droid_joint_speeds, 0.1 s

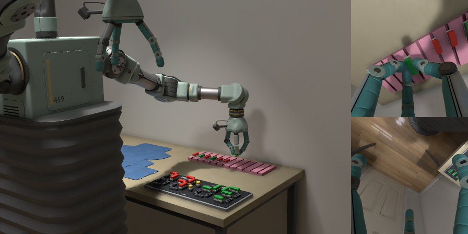R joints 119 23 -78 103 -106 133 129, 381 -65 507, 0 0 -100, 0 100 0, 142, tips 0 -82 147, 71 41 147, -71 41 147. L joints -17 65 23 72 99 -105 2, 266 702 73, -1 1 -100, -100 10 1, 5, tips 0 14 145, 5 -8 143, -5 -8 142. Torso joints 456. Base. Camera 1074 -830 590, -57 79 -21, 81 58 -3

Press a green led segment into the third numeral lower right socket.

[0.01, -0.01, 0.00, -0.01, 0.00, 0.00, 0.00, 0.00, 0.000, 0.000, 0.000, 0.000, 0.000, 0.000, 0.000, 0.000, 0.000, -0.08, -0.07, -0.21, 0.96, -0.01, -0.13, 1.01, 0.70, 0.000, 0.000, 0.000, 0.000, 0.000, 0.000, 0.000, 0.000, 0.000, -0.002, 0.000, 0.000, 0.00]
